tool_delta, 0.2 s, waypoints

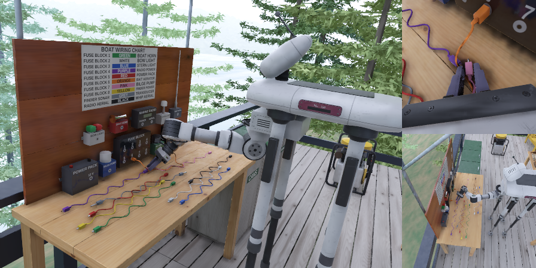R -210 713 1567, -65 70 -29, -41 0 91, 20. Base. Camera 732, 3 30 95, 99 -11 0

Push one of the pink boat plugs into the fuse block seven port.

R498500502500500500480 B500500500
